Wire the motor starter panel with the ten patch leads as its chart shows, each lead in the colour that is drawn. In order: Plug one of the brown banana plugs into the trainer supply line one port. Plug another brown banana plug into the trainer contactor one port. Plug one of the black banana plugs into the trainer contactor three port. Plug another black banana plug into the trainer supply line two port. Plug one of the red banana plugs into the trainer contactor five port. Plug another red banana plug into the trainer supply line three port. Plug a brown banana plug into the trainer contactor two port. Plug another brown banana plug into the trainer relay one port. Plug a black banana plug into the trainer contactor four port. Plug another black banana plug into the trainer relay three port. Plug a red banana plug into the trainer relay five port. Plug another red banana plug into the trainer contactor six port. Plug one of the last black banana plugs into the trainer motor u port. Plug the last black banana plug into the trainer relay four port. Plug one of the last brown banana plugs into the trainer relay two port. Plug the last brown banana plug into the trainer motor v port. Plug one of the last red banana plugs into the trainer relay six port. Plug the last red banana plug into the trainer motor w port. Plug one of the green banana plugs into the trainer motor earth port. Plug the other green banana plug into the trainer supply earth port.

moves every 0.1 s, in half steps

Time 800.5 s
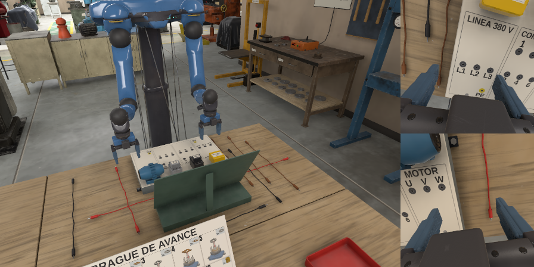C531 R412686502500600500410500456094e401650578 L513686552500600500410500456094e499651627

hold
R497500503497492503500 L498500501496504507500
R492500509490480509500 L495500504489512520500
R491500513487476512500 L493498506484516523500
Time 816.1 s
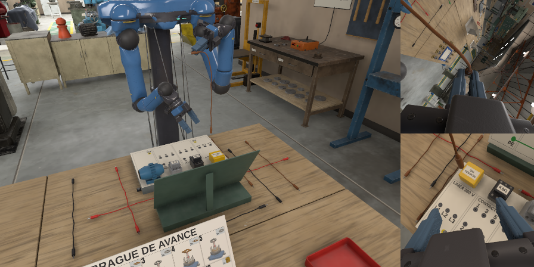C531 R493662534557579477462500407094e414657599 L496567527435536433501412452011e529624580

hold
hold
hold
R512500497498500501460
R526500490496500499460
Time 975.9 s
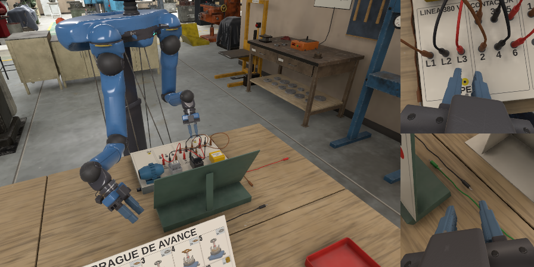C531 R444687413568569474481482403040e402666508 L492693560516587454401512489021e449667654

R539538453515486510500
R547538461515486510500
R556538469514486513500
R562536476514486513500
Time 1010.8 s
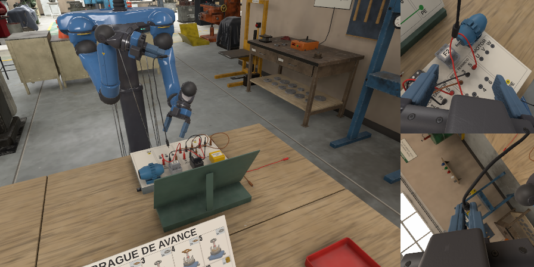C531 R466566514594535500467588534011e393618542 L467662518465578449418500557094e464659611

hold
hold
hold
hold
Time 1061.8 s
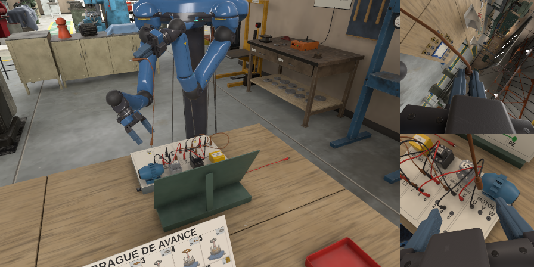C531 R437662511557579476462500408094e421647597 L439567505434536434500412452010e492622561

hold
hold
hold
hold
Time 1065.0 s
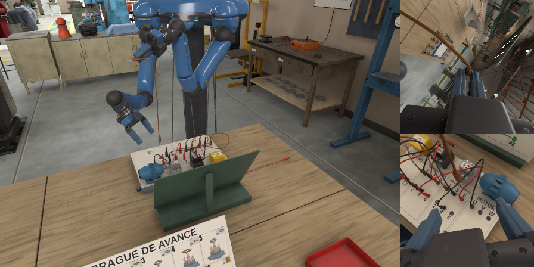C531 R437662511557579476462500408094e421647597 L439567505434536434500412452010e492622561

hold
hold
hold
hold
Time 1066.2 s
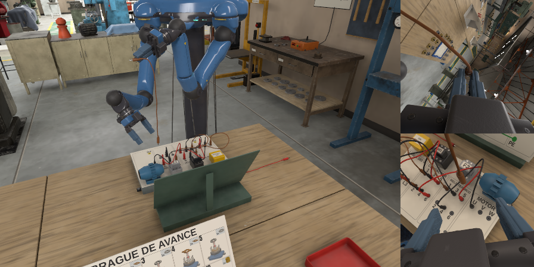C531 R437662511557579476462500408094e421647597 L439567505434536434500412452010e492622561

hold
hold
hold
hold
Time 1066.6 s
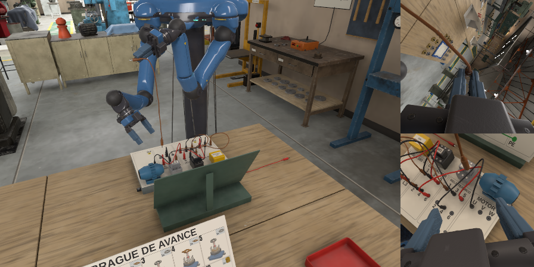C531 R437662511557579476462500408094e421647597 L439567505434536434500412452010e492622561

hold
hold
hold
hold
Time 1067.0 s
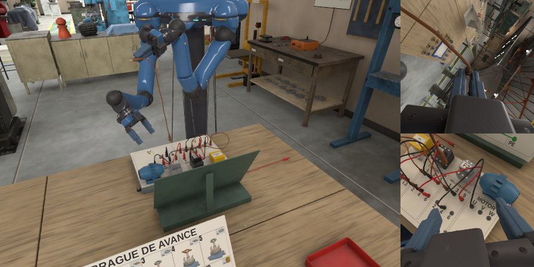C531 R437662511557579476462500408094e421647597 L439567505434536434500412452010e492622561

hold
hold
hold
hold
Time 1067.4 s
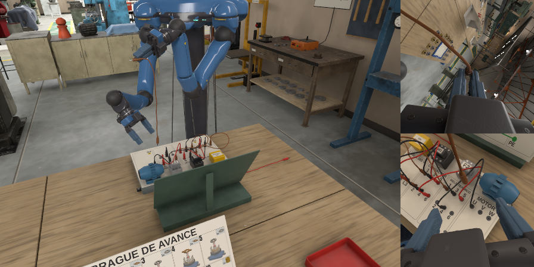C531 R437662511557579476462500408094e421647597 L439567505434536434500412452010e492622561

hold
hold
hold
hold
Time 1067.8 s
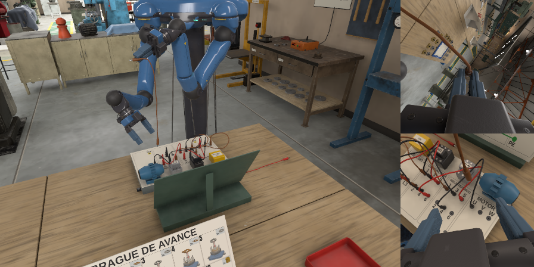C531 R437662511557579476462500408094e421647597 L439567505434536434500412452010e492622561

hold
hold
hold
hold
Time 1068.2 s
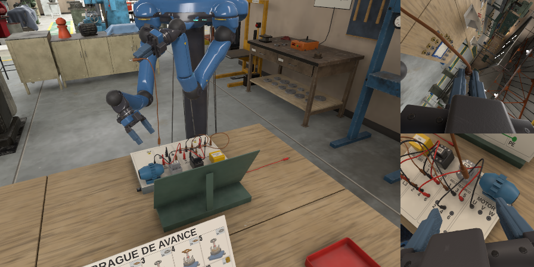C531 R437662511557579476462500408094e421647597 L439567505434536434500412452010e492622561

hold
hold
hold
hold
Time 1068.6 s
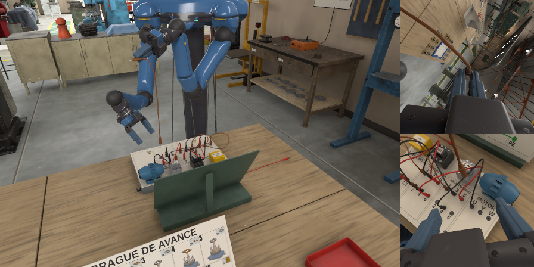C531 R437662511557579476462500408094e421647597 L439567505434536434500412452010e492622561

hold
hold
hold
hold
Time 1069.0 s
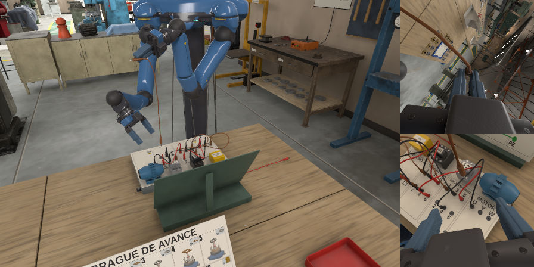C531 R437662511557579476462500408094e421647597 L439567505434536434500412452010e492622561

hold
hold
hold
hold
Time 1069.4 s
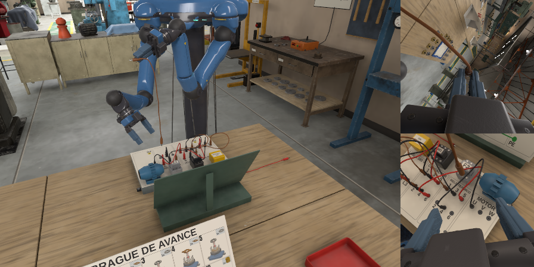C531 R437662511557579476462500408094e421647597 L439567505434536434500412452010e492622561

hold
hold
hold
hold
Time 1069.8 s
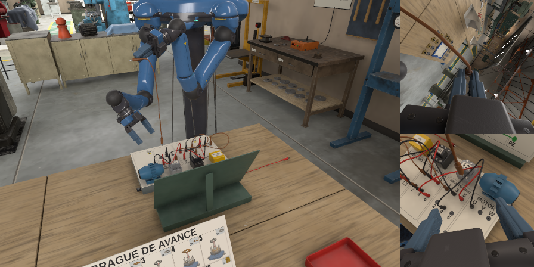C531 R437662511557579476462500408094e421647597 L439567505434536434500412452010e492622561

hold
R513498496499500502460
R531498491497498503460
R548500486495498504460
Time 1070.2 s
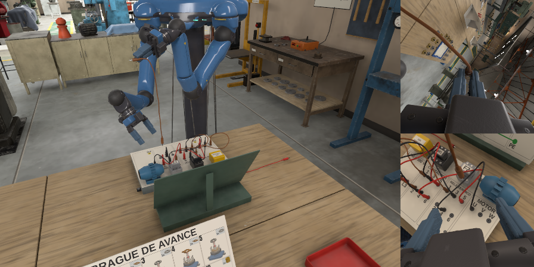C531 R440662510556579476462499407094e422647596 L439567505434536434500412452010e492622561

R559500481495500506500
R557498481
R547498482498500501467
R533500486
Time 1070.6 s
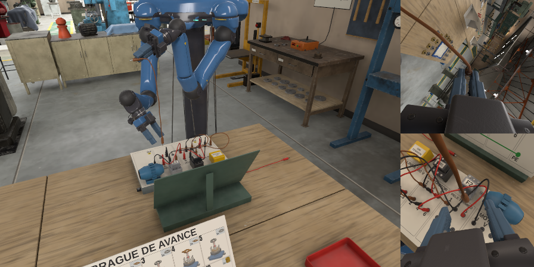C531 R453662506554580474463496407054e427647594 L440566505434536434500412452010e492622561

R522498491
hold
R502498499
hold
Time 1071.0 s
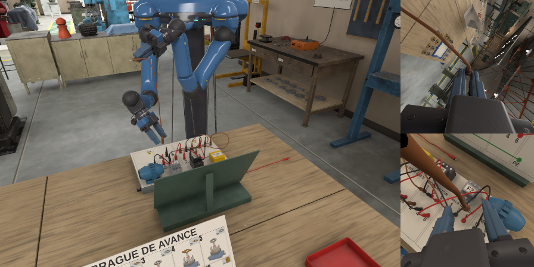C531 R456662505555580474463495407050e428646594 L439567505434536434500412452010e492622561

hold
R506502498500500500460
R510502497500502500460
R508500498500502500460
hold
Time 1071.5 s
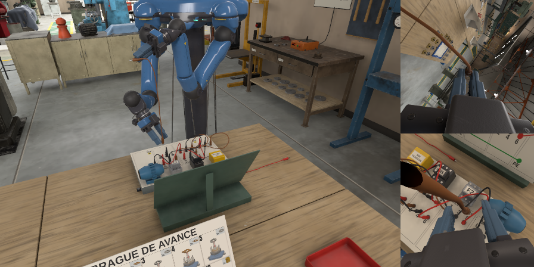C531 R457662504554580474462495408041e428646593 L439567505434536434500412452010e492622561

R502498499500500500460
hold
R501500502
L502506499499500498500
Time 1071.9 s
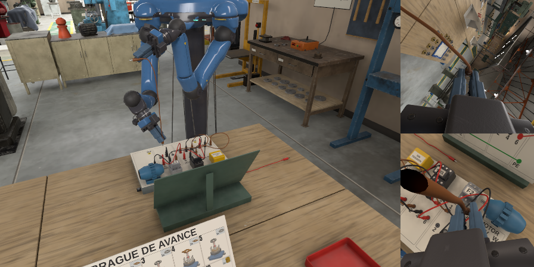C531 R457662504554580474462495408011e428646593 L439567505434536434500412452010e492622561

L508536498497500484500
L514570498494502471500
L521598500492504459500
L528612502492506452500
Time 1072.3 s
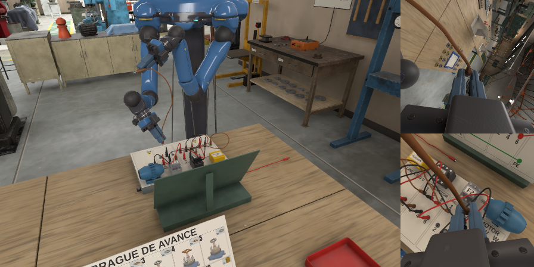C531 R457662504554580474462496408011e429646593 L442581504441546433481412456010e494629565

L533618505495508447500
L538618510497510447500
L542616515497514447500
L542616517499516446500
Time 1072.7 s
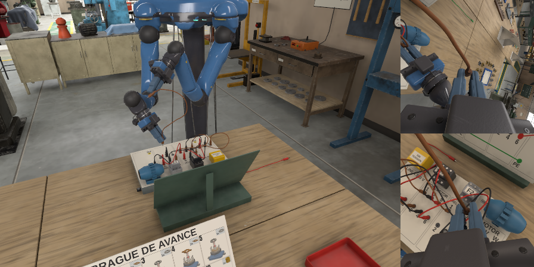C531 R457662504554580474462496408011e429646593 L451607506458564435444426463010e501639575

L545614520503520447500
R494500500502500499500 L548612523505522446500
R469504501506500500500 L550612523510526447500
R442508500513500502500 L549612525515528452500
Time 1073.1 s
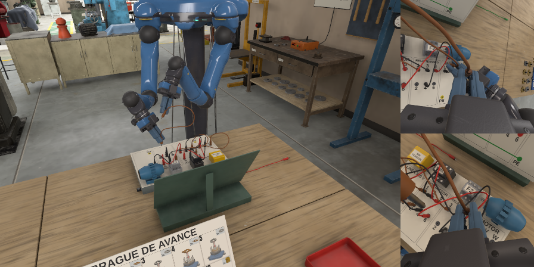C531 R454662504554580475462498408011e427646593 L461633511477580444414457474010e508647584

R426518496524500503500 L543612525519530459500
R425530493531502506500 L533614526526530467500
R441536490532502509500 L513612538532526480500
R464540490532502509500 L496608551533518492500
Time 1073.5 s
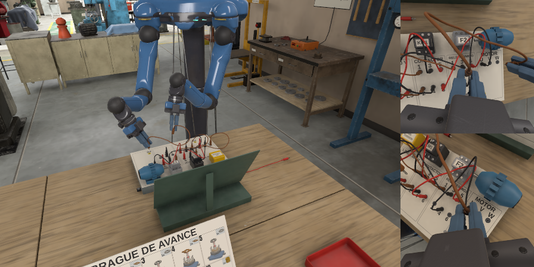C531 R439669503551586493461516409011e422639584 L468658518488593465402483489010e514651590

R483546492528500511500 L484602561525508499500
R495554497520498511500 L477594563510502499500
R500566506498498501500 L481588556487498491500
R499572513474498491500 L487580541466498485500
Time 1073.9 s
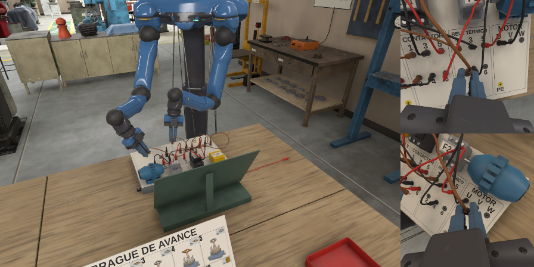C531 R437681502547588505461526412011e421635579 L464681530491595471401488491010e520656601

R496554516463500486500 L491558528457500481500
R496530514462502484500 L494534516458502483500
R496516509467502487500 L496518509463504488500
R500508506474502491500 L498510507472504491500
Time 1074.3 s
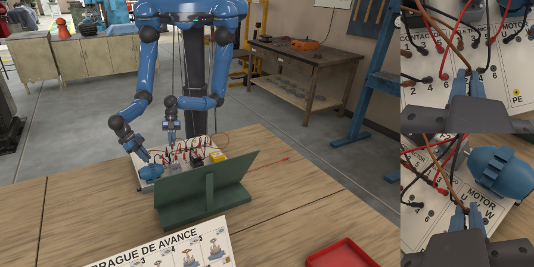C531 R436690505556581481462505408011e421646594 L463690535502583444400498494010e526658612

R501502502486500496500 L499502502486502496500
L500500500496500499500
R500500500500500500500
hold
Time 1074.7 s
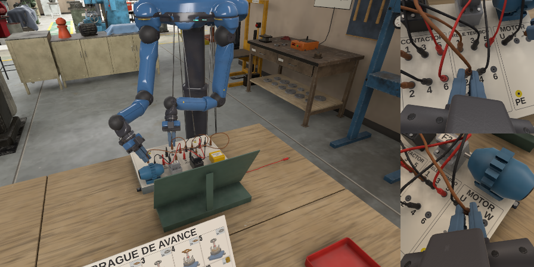C531 R436690505557578476462500407011e421648597 L463691535503579438400500495010e528658613

hold
hold
R500508500 L502510499
R499518498 L501520498
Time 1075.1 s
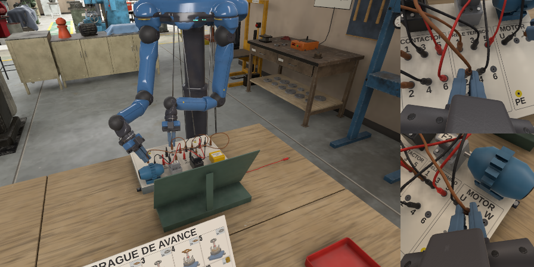C531 R436691505557578476462500408011e421648597 L463691535503579438400500495010e528658613

R499520498 L502520499
R499518498 L500516500
R498514501 L500516500
R499512502 L501512502
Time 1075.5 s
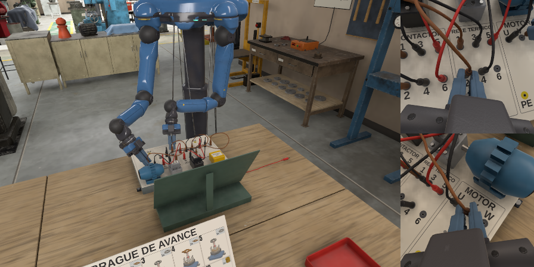C531 R436695505558578476462500407011e420647597 L463696535503579438400500495010e528658613

R501510502 L501510502
R500508500 L500508500
R501508502 L500506500
R501506502502500499500
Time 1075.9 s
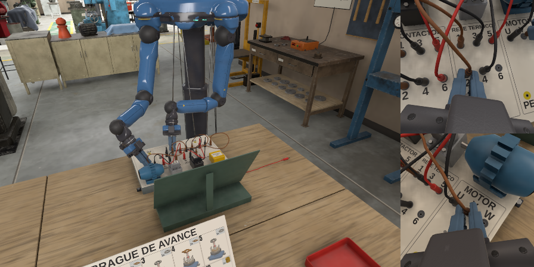C531 R436697505558578476462499408011e420647597 L463697535503578438400500495010e528658614

hold
hold
R501512502 L500512500
R501520502 L500522500
